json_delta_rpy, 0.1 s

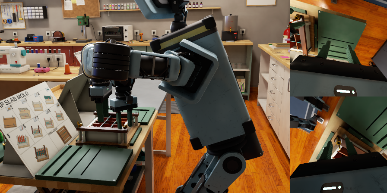R 315 81 85, -1 1 -100, 69 72 0, 40. L 347 256 183, -1 0 -100, 0 100 0, 50. Base. Camera -27 1306 555, 19 -95 -26, -98 -19 -2

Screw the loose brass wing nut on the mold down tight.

{"right": {"position": {"x": 3.3, "y": -9.5, "z": 0.5}, "rotation": {"roll": -0.1, "pitch": -0.3, "yaw": 0.8}}}
